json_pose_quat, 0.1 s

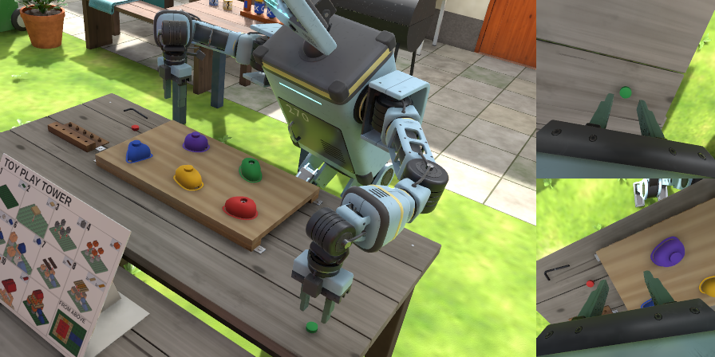R 386 -325 955, 0 0 -100, -1 100 0, 62. L 610 497 861, -1 0 -100, -18 98 0, 42. Base. Camera 1278 952 1684, -61 -58 -54, -73 68 9
{"right": {"position": [0.386, -0.325, 0.955], "rotation": [0.001, -0.007, 1.000, -0.001], "gripper": 0.062}, "left": {"position": [0.610, 0.497, 0.861], "rotation": [0.003, 0.092, -0.996, -0.001], "gripper": 0.042}, "base": [0.000, 0.000, 0.000]}

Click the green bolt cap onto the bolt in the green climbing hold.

{"right": {"position": [0.385, -0.325, 0.955]}, "left": {"position": [0.609, 0.498, 0.844], "rotation": [0.002, 0.092, -0.996, -0.001]}}
